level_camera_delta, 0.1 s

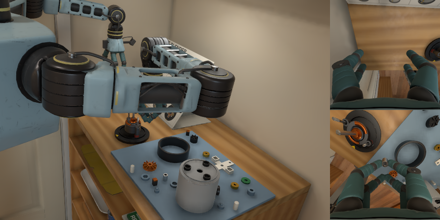R -4 444 855, 0 100 -1, 97 -1 -23, 8, tips 18 -12 131, 19 12 131, -19 5 130, -19 -6 130. L -170 417 1191, 0 100 0, 52 0 -85, 91, tips 18 53 131, 19 -54 131, -19 -53 131, -19 53 131. Base. Camera 577, 5 44 90, 99 -10 0

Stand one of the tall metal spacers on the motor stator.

R463504536501501500492t500511495i499481491m500486492r500514492 L500500500500500500501i500500500m500500500r500500500 B500500500
